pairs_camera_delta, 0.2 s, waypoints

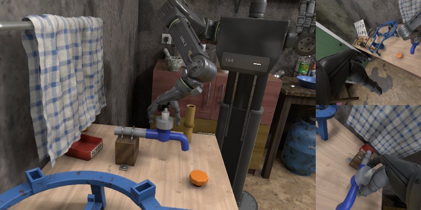R 20 51 733, -7 93 36, -98 -13 16, 72, tips 12 -4 104, 20 80 106, 5 81 105, -8 34 56, -18 32 50. L 392 -208 626, -6 93 36, 49 -29 82, 81, tips 13 10 103, 18 -89 104, 3 -89 105, -11 -90 102, -24 -88 86. Base. Camera 1315, 6 -93 -36

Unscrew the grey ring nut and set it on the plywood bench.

R: position x=+1 y=-1 z=+1 rotation rx=+0.0 ry=+0.2 rz=+0.0 grip=-2 thumb thumb_x=+0 thumb_y=+1 thumb_z=+0 index index_x=+0 index_y=+0 index_z=+0 middle middle_x=+0 middle_y=+0 middle_z=+0 ring ring_x=+0 ring_y=+0 ring_z=+0 little little_x=+1 little_y=+0 little_z=-1 | L: position x=+0 y=+0 z=+0 rotation rx=+0.0 ry=+0.0 rz=+0.0 | base forward=+0 left=+0 turn_left=+0.0
